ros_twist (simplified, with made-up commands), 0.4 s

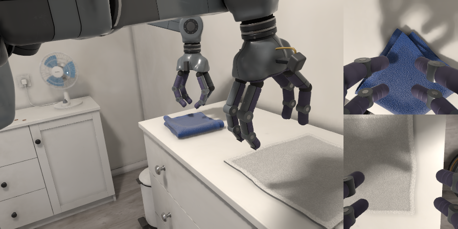R 669 212 1097, 12 11 -99, -73 -66 -16, 99, tips 22 -59 176, 22 59 176, -22 59 176, -22 -59 176. L 398 601 1029, -6 -2 -100, 98 -20 -5, 35, tips 22 28 174, 22 -26 174, -22 -26 174, -22 25 174. Camera 673 -338 1313, -34 88 -31, 94 33 -10

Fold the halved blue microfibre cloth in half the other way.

right_twist: {linear: {x: 0.000, y: 0.000, z: 0.000}, angular: {x: 0.00, y: 0.00, z: 0.00}}
right_gripper: {position: 0.100}
right_thumb: {thumb_x: 0.000, thumb_y: 0.000, thumb_z: 0.000}
right_index: {index_x: 0.000, index_y: 0.000, index_z: 0.000}
right_middle: {middle_x: 0.000, middle_y: 0.000, middle_z: 0.000}
right_ring: {ring_x: 0.000, ring_y: 0.000, ring_z: 0.000}
left_twist: {linear: {x: 0.051, y: -0.005, z: -0.007}, angular: {x: 0.00, y: 0.07, z: 0.69}}
left_gripper: {position: 0.044}
left_thumb: {thumb_x: 0.000, thumb_y: 0.000, thumb_z: 0.000}
left_index: {index_x: 0.000, index_y: 0.000, index_z: 0.000}
left_middle: {middle_x: 0.000, middle_y: 0.000, middle_z: 0.000}
left_ring: {ring_x: 0.000, ring_y: 0.000, ring_z: 0.000}
